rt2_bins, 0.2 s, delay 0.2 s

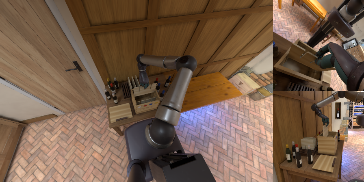R 468 -71 315, -5 1 -100, -100 4 5, 1, tips 15 39 124, 24 54 126, 6 55 125, -10 43 56, -22 41 51. Base. Camera 11 134 990, 53 -14 -84, -26 -97 0

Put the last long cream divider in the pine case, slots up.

0 128 128 100 127 126 128 255 128 128 128 128 128 128 128 128 128 128 128 128 128 128 128 128 128 128
